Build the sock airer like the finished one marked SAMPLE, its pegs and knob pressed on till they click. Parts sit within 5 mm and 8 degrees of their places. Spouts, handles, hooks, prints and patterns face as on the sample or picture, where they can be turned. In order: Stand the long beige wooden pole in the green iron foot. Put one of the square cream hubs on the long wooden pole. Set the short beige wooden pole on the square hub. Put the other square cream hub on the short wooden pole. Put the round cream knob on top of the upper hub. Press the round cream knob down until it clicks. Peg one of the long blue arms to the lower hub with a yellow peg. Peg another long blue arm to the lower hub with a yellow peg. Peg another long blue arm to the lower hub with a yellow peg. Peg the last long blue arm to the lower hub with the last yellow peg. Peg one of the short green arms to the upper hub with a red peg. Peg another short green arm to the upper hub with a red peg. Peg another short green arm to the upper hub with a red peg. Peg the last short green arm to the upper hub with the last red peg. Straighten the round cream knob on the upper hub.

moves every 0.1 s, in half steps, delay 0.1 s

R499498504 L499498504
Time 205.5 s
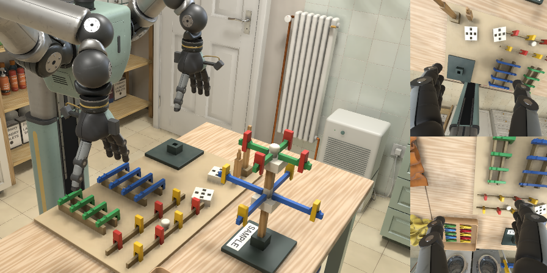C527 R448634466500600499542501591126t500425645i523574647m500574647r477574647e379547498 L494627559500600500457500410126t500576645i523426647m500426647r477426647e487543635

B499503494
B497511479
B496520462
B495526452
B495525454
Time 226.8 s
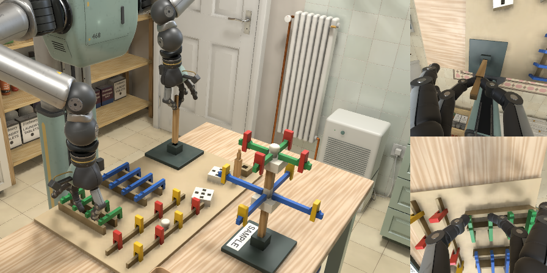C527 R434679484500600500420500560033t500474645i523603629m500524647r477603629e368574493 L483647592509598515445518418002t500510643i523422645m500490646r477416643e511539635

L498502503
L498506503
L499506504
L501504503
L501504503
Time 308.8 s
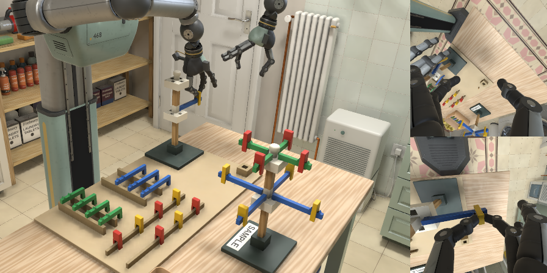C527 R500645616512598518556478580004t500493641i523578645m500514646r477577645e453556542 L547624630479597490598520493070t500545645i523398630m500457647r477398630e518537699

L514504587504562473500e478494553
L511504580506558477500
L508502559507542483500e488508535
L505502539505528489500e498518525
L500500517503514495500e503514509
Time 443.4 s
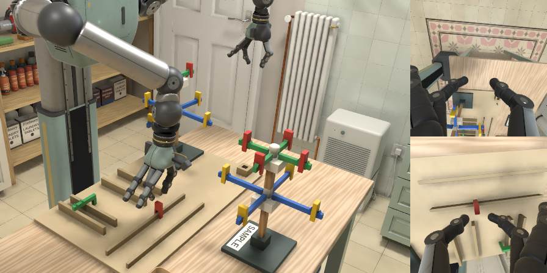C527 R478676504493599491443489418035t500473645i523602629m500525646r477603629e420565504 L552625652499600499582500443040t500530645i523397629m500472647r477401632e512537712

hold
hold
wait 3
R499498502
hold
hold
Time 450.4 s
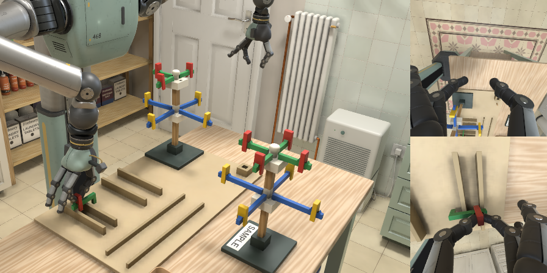C527 R423677501491599487444485419004t500491642i523578645m500512646r477578645e368570493 L552625651499600500582500443040t500530645i523397629m500472647r477401632e512537712

R550430544501472498500
R570428553501464498500e568452503
R580424557503460499500e576438509
R580420560503458499500e581424519
R576420559501460498500e574424526
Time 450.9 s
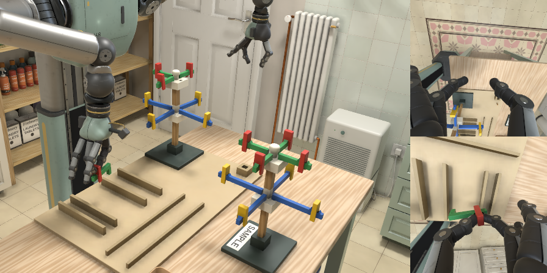C527 R440657514497599487470487406004t500491642i523578645m500512646r477577645e384556495 L552625652499600500583500443040t500530645i523397629m500472647r477401632e512536712

R575418561501458498500e571416538
R573422560501458498500e566426542
R577420557499460497500e559440541
R579420559499458497500e557434551
R579420559499458497500e553428560
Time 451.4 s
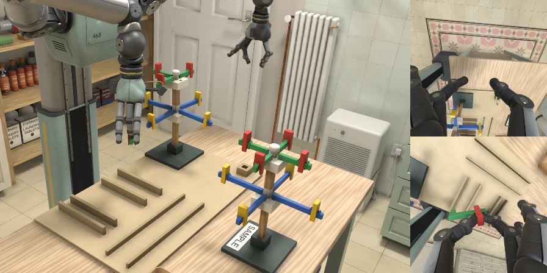C527 R459638528503599487504487401004t500491642i523578645m500512646r477577645e398540504 L552625652499600499582500443040t500530645i523397629m500472647r477401632e512536712

R579420559499458497500e549438560
R576422559498460499500
R572424561497460498500
R570430572497458498500
R563440584497456498500
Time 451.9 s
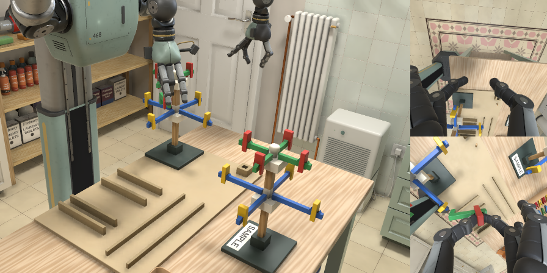C527 R481616545510599487542484411004t500491642i523578645m500512646r477577645e411523520 L552625652499600499582500443040t500530645i523397629m500472647r477401632e512536712

R551458600495454497500
R538472611493454495500e544476571
R524488613495458497500e542482570
R516498605495464497500
R509510576497476498500
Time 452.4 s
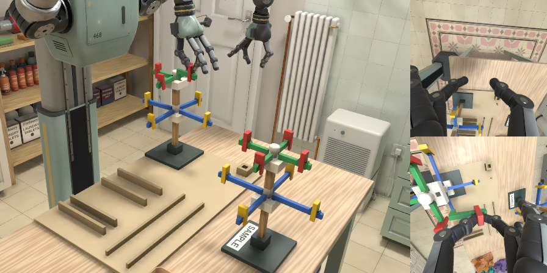C527 R496606576518598488577479439004t500491642i523578645m500512646r477577645e426515542 L552625652499600499583500443040t500530645i523397629m500472647r477401632e512536712

R504520544498486499500
R500514514
R497504501501498498500
hold
hold
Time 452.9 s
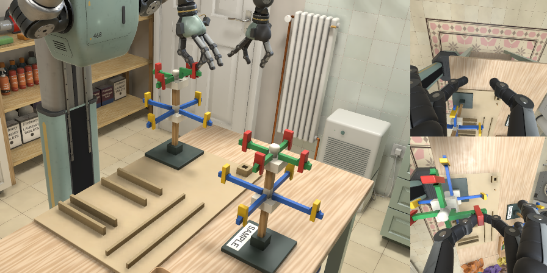C527 R497609584520597488582477447004t500491642i523578645m500512646r477577645e429516545 L552625652499600499582500443040t500530645i523397629m500472647r477401632e512536712

hold
hold
hold
hold
R494502498499500497500
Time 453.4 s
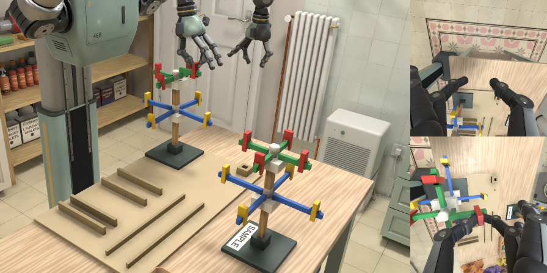C527 R497609584520597488582477447004t500491642i523578645m500512646r477577645e429516545 L552625652499600499582500443040t500530645i523397629m500472647r477401632e512536712

R494504498498500496500
R494504498498500496500
R496504499
R497504501
R498504499
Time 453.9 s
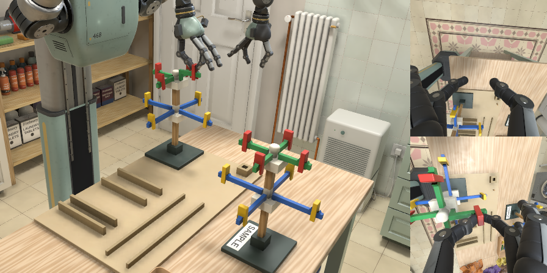C527 R497610584522597487581474448004t500491642i523578645m500512646r477577645e429517545 L552625652499600499582500443040t500530645i523397629m500472647r477401632e512536712

R497506498
R496508499
hold
hold
hold
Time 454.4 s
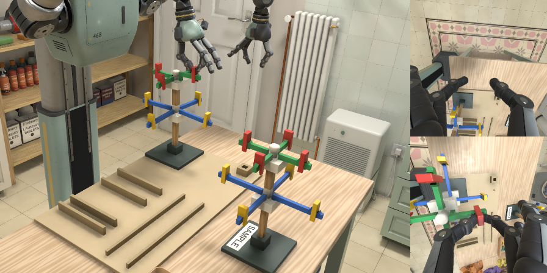C527 R497612584522597487581474448004t500491642i523578645m500512646r477577645e429517545 L552625652499600499582500443040t500530645i523397629m500472647r477401632e512536712

hold
hold
R495498497
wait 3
R496506499
R497514498
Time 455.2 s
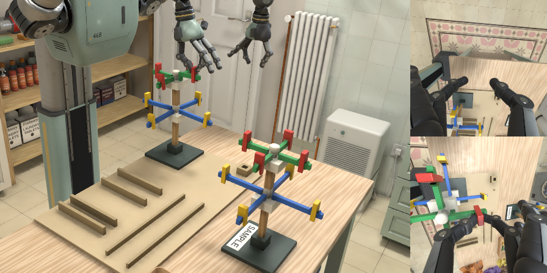C527 R497612584522597487581474448004t500491642i523578645m500512646r477577645e429517545 L552625652499600499582500443040t500530645i523397629m500472647r477401632e512536712

R498516496502500501500
R499514497505502503500
R501512496505502506500
R502508494504500505500
R499504497502500504500
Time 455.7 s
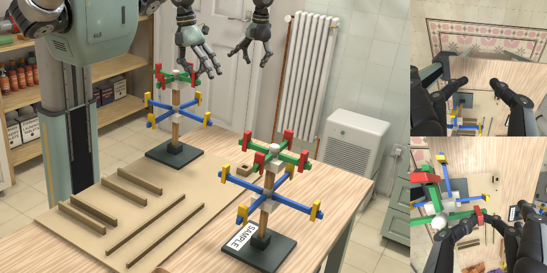C527 R497616583519598490582479446004t500491642i523578645m500512646r477577645e432520543 L552625652499600499582500443040t500530645i523397629m500472647r477401632e512536712

hold
hold
hold
R499500497502502501500
R502502494504502505500
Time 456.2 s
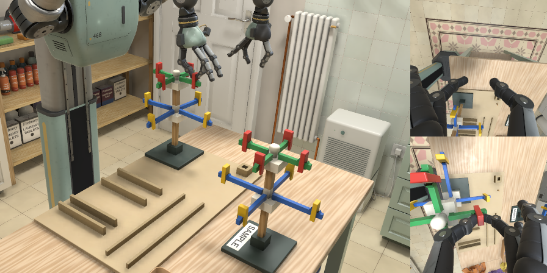C527 R498617583517598491582481445004t500491642i523578645m500512646r477577645e432521543 L552625652499600499582500443040t500530645i523397629m500472647r477401632e512536712

R503504495505502506500
R502502497505502506500
hold
hold
hold
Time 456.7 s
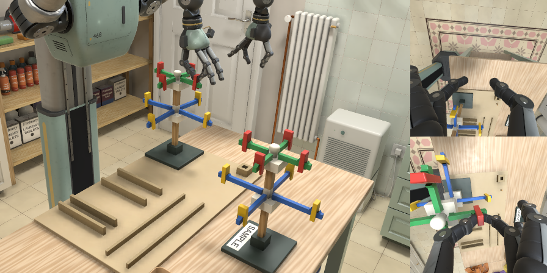C527 R499617582513599494582486444004t500491642i523578645m500512646r477577645e433522542 L552626652499600499582500443040t500530645i523397629m500472647r477401632e512536712

Rt500520489m500464479
Rt500500499m500499500
Rt500499500m500500501
Rm500500499
Rt500500499m500499499
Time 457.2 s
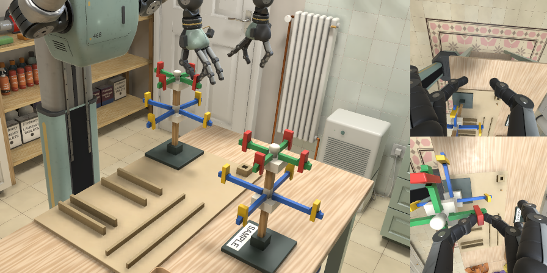C527 R499617582513599494582486444009t500488642i523578645m500515647r477577645e433522542 L552625652499600499582500443040t500530645i523397629m500472647r477401632e512536712

Rm500500499
Rt500496500i500502499m500504499r500502499
Rt500488502i500512494m500509500r500513493
Rt500482503i500514492m500513500r500517491
Rt500483502i500517490m500513500r500516490
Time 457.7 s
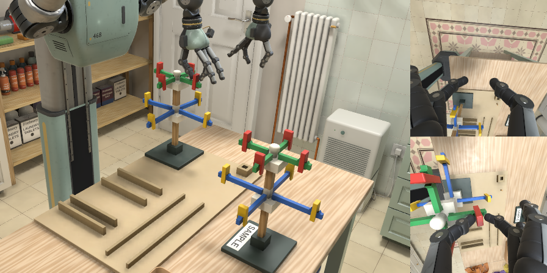C527 R499617582513599494582486444025t500480644i523587641m500523646r477588640e433522542 L552625652499600499582500443040t500530645i523397629m500472647r477401632e512536712

Rt500484501i500514490m500511500r500512491
Rt500488500i500510493m500509500r500508493
Rt500490500i500506495r500509492
Rt500491500
Rt500492501i500501499r500507494
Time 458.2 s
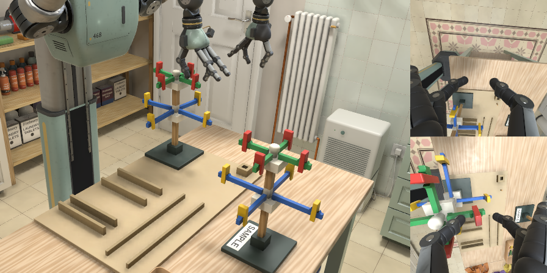C527 R499617582513599494582486444053t500464644i523601631m500535646r477599632e433522542 L552625652499600499582500443040t500530645i523397629m500472647r477401632e512536712

Ri500502498r500504496
Rr500504497
Rr500501499
hold
hold
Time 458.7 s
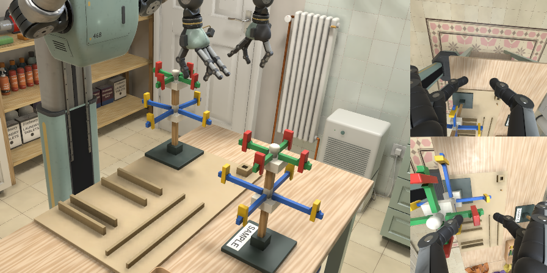C527 R499617582513599494582486444057t500461645i523601631m500535646r477603629e433522542 L552625652499600499582500443040t500530645i523397629m500472647r477401632e512536712

R496496499
R496486499t500497501
R496472499t500499500
R496458499t500503500
R491460489503510499500
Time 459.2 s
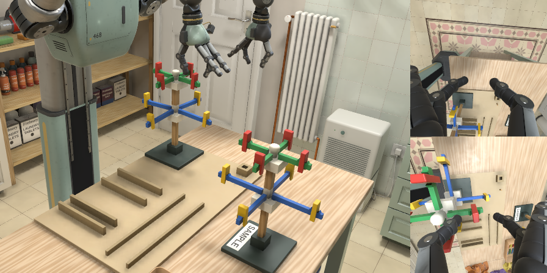C527 R499612582513599494582486444059t500459645i523601631m500535646r477601630e431520543 L552625652499600499582500443040t500530645i523397629m500472647r477401632e512536712

R479472466504530501500t500504500
R468482444508548503500
R462482431511560502500e458496459
R460480424509564504500e450488466
R458478423509568504500r500502498e453494463
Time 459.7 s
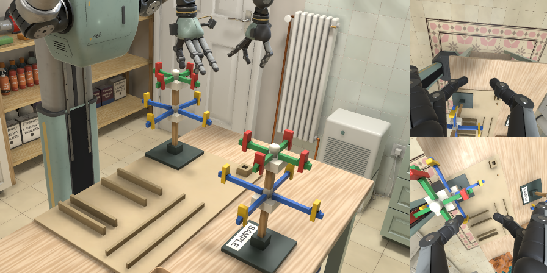C527 R491606567508600497549493413055t500462645i523601631m500535646r477601631e420518533 L552625652499600499582500443040t500530645i523397629m500472647r477401632e512536712

R457480427507568505500e458502462
R459480426505568506500e456494475
R462480428505564506500e457492481
R465482437504556505500e465496484
R472486449502544504500e472492495
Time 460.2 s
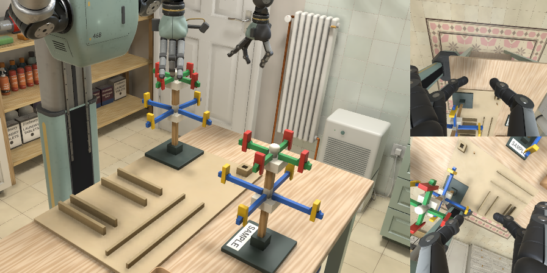C527 R481601548502600500490500400055t500463645i523601631m500535646r477601631e408517525 L552625652499600499582500443040t500530645i523397629m500472647r477401632e512536712

R479490464502530504500e482488502
R486494481501518503500e493494503
hold
hold
R498498499
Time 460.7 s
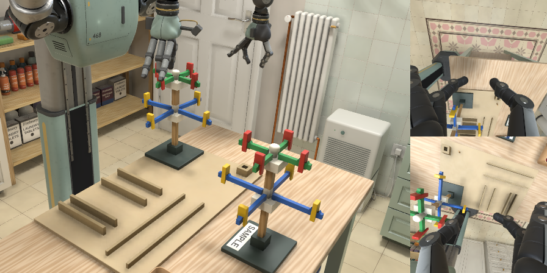C527 R478600543500600501475501403055t500463645i523601631m500535646r477601631e404515525 L552625652499600499582500443040t500530645i523397629m500472647r477401632e512536712

hold
R497500512498496499500t500504499i500502498m500497500r500502498
R498504535498492499500t500505499m500495500
R500512563498484499500t500502500m500499500
R505518595498476499500t500512498i500501499m500482496r500501499
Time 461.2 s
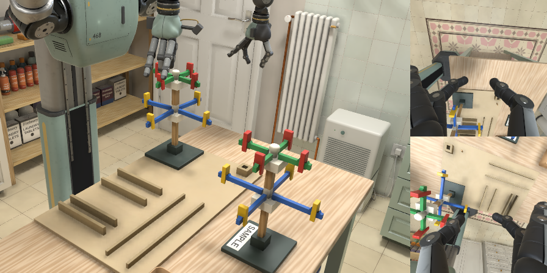C527 R479601550501600500481500402049t500466645i523600632m500532646r477600631e407515527 L552625652499600499582500443040t500530645i523397629m500472647r477401632e512536712

R505522617497472501500t500501500i500503498m500499500r500502498
R506522625496470499500t500508499i500502498m500489498r500502498
R506522625496470499500t500498501i500503497m500506502r500504497e559492562
R505522624497470501500
R502518603497474501500i500501499r500502498
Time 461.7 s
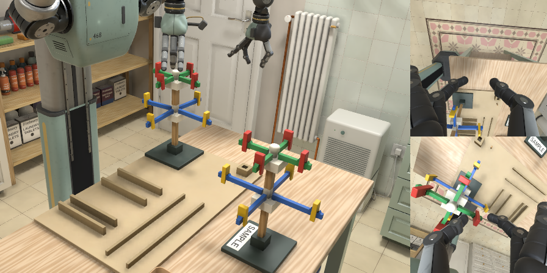C527 R481606580501600496506496400037t500471644i523602630m500526646r477601631e419513538 L552625652499600499583500443040t500530645i523397629m500472647r477401632e512536712

R501512573498482499500r500501499
R500506539501490498500
R498502513t500499500
hold
R495498497500500500500
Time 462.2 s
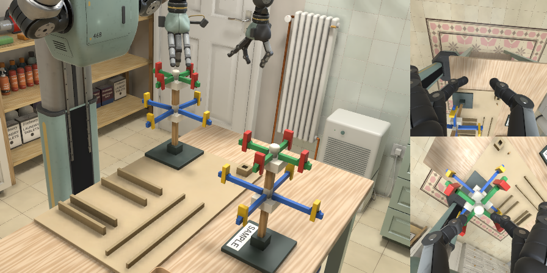C527 R482609594502600495518495402044t500469645i523602629m500530647r477603629e427513548 L552625652499600499582500443040t500530645i523397629m500472647r477401632e512536712

hold
R497506501t500504500m500496500
R498518499t500505499m500493498r500499501
R497526498t500520494i500496504m500471489r500496504
R495528497t500502500i500501500m500499500r500499500
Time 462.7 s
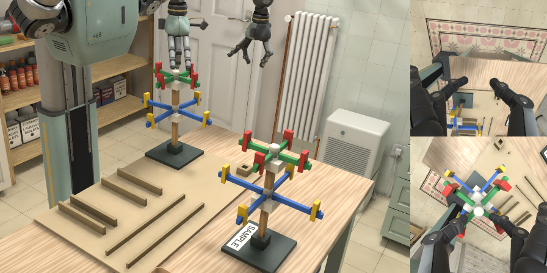C527 R482612594501600495518495402028t500474644i523602630m500520644r477602630e429515548 L552625652499600499583500443040t500530645i523397629m500472647r477401632e512536712

R495524497t500508498i500499501m500490498r500499500
R497520498t500494502i500501499m500512505r500502498
R497514498
R496506499t500495502i500503497m500510503
Rm500505501
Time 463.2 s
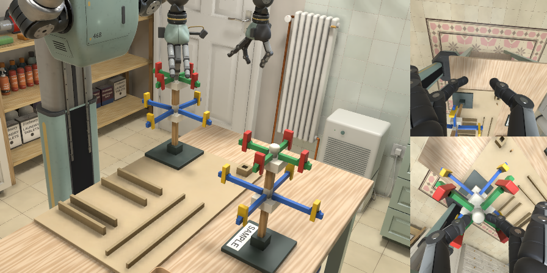C527 R482617594501600495518495402029t500476644i523600631m500522646r477602629e431517547 L552625652499600499582500443040t500530645i523397629m500472647r477401632e512536712

Rm500502500
hold
Rt500503500i500502498m500496500
Rt500505500m500495500
Rt500505500m500495500
Rt500505500m500495500
Rt500503500m500498500
Rt500505499i500502498m500493498r500499501
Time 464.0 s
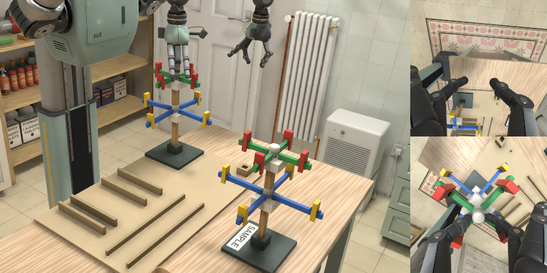C527 R482617594502600495518495402022t500479645i523600632m500519647r477602629e431517547 L552625652499600499582500443040t500530645i523397629m500472647r477401632e512536712

Rt500510496i500499501m500484494r500495504
Rt500515494i500496503m500476490r500494505
R499500497t500515494i500494505r500494505
R503502495t500516494i500493505m500477490r500494505
R505504496i500493505r500493505
R502508497r500493505
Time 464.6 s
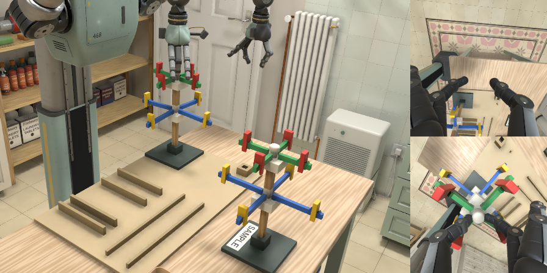C527 R483618593502600495518495402019t500481644i523592638m500517646r477594636e431518547 L552625652499600499582500443040t500530645i523397629m500472647r477401632e512536712

R499510497i500494504r500493504
Ri500495503r500493504
Rr500493504
Ri500497501r500493504
Ri500497501r500493503
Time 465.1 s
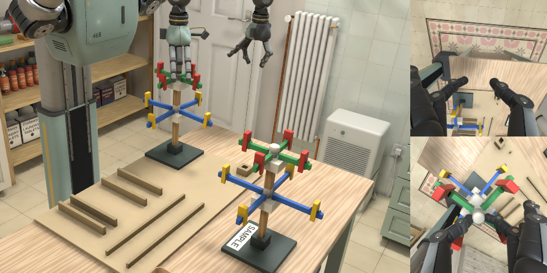C527 R484618593502600495518495402018t500481644i523585642m500517646r477583643e431518547 L552625652499600499582500443040t500530645i523397629m500472647r477401632e512536712

R496506499t500507498i500499500m500488496r500499501
R496502499t500499500i500502499m500499500r500504498
R497500501m500501500
Rt500499500
Rt500499500
R496500499t500499500m500500499
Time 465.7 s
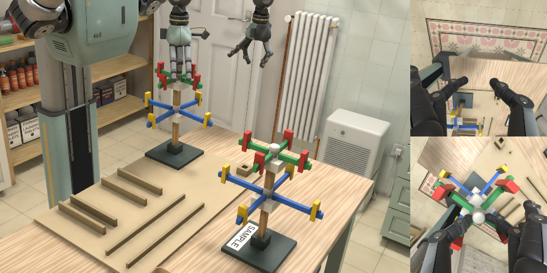C527 R484618593502600495518495402023t500479644i523586641m500520646r477585642e431518547 L552625652499600499582500443040t500530645i523397629m500472647r477401632e512536712

Rt500495500i500501500m500504500r500502499
Rt500490500i500508495m500510500r500509494
R496492499t500489500i500512492m500511500r500513491
R497482501t500492500m500507500r500513491
R496468502i500508493r500510493
R495456504i500506495r500506495
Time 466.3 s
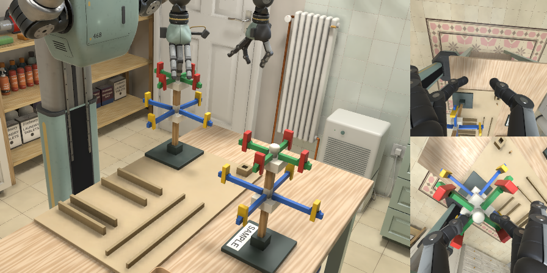C527 R484616593502600495518495402042t500469644i523596635m500529646r477596634e431517547 L552625652499600499582500443040t500530645i523397629m500472647r477401632e512536712

R496454502
R494464501r500502498
R494480501i500501499r500503497
R498492499
R498498499
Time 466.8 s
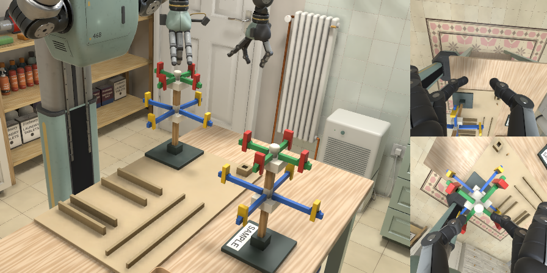C527 R483607594502600495518495402044t500468644i523602630m500530646r477600631e427513549 L552625652499600499582500443040t500530645i523397629m500472647r477401632e512536712

Rr500504497
Ri500502498
Rr500502498
R495498497t500498500m500503500
R494496477500506500500t500495500m500506500
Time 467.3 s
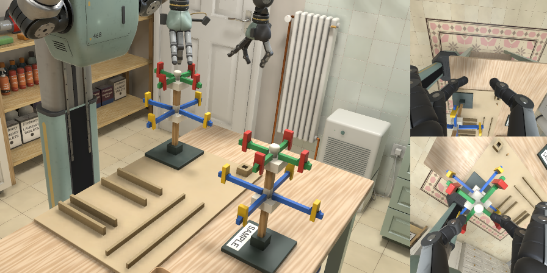C527 R484607594502600495518495402045t500468644i523601631m500530646r477603629e427513549 L552625652499600499582500443040t500530645i523397629m500472647r477401632e512536712

R492492451503512499500
R489486420503520499500e464500454
R487482392503526499500e451500445
R484480378504530501500e447504440
R482480377504530501500e449508443
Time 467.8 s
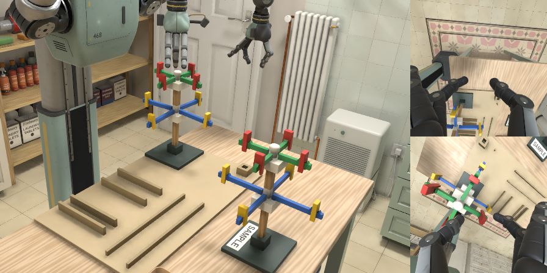C527 R482604573501600497501497400054t500463644i523601631m500535646r477603629e415513535 L552625652499600499582500443040t500530645i523397629m500472647r477401632e512536712

R485480381503530499500e452508453
R487482392503528499500e459506465
R488486414502522501500
R491490443500514500500
R495494472500506500500
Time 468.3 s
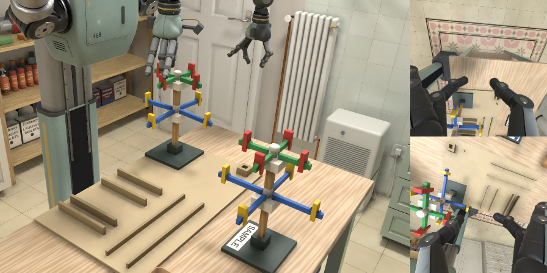C527 R479600545500600501477501403055t500463644i523601631m500535646r477603629e405515526 L552625652499600499582500443040t500530645i523397629m500472647r477401632e512536712

hold
hold
R496498502498500499500
hold
hold
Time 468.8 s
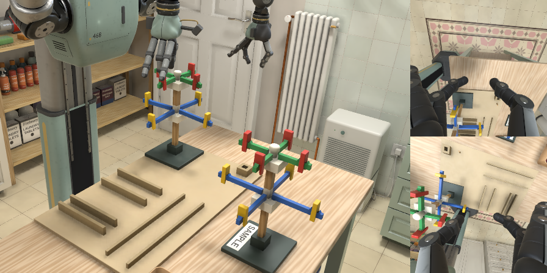C527 R479599543500600501475501403055t500463644i523601631m500535646r477603629e404515526 L552625652499600499582500443040t500530645i523397629m500472647r477401632e512536712

hold
hold
hold
R497500501
hold
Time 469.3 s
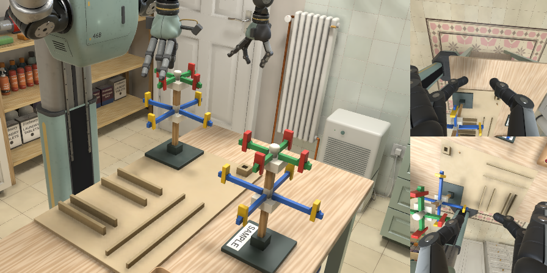C527 R479599543501600500475501403055t500463644i523601631m500535646r477603629e404515526 L552625652499600499582500443040t500530645i523397629m500472647r477401632e512536712

hold
hold
hold
hold
hold
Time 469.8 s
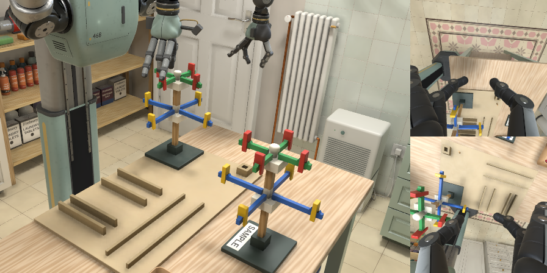C527 R479599543501600500475501403055t500463644i523601631m500535646r477603629e404515526 L552625652499600499582500443040t500530645i523397629m500472647r477401632e512536712

done
